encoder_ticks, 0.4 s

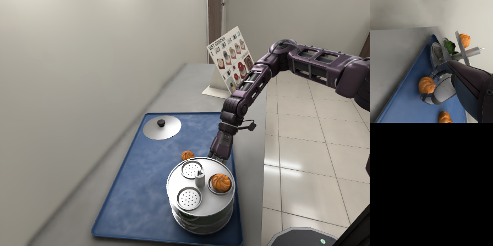R joints 93 69 -116 116 92 -28 -44, 447 -190 26, 30 -3 -95, 20 98 3, 37, tips 13 14 105, 20 65 105, 5 64 105, -8 34 52, -17 33 47. Torso joints 612. Base. Camera 486 258 555, 10 -79 -61, -99 -6 -9
3102,2835,730,3368,3100,1735,1545,37,13,14,105,20,65,105,5,64,105,-8,34,52,-17,33,47,612,0,0,2048

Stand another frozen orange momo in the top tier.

3179,2865,826,3375,3291,1561,1390,22,14,23,104,19,60,105,5,59,104,-8,34,49,-17,33,44,612,0,0,2048
